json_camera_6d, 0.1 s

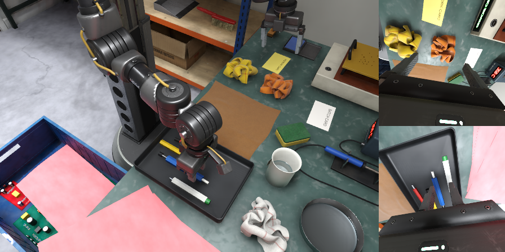R 20 121 712, 0 61 79, -57 65 -50, 34. L 319 -280 933, 14 68 72, 81 33 -48, 110. Base. Camera 741, 0 -61 -79
{"right": {"position": [0.020, 0.121, 0.712], "rotation": [0.822, 0.452, -0.346, -0.570, 0.653, -0.500], "gripper": 0.034}, "left": {"position": [0.319, -0.280, 0.933], "rotation": [0.562, -0.655, 0.505, 0.814, 0.332, -0.476], "gripper": 0.110}, "base": [0.000, 0.000, 0.000]}

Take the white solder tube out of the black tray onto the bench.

{"right": {"position": [0.005, 0.136, 0.711], "rotation": [0.820, 0.455, -0.348, -0.573, 0.650, -0.499], "gripper": 0.034}, "left": {"position": [0.319, -0.280, 0.933], "rotation": [0.562, -0.655, 0.505, 0.814, 0.333, -0.476], "gripper": 0.110}, "base": [0.000, 0.000, 0.000]}
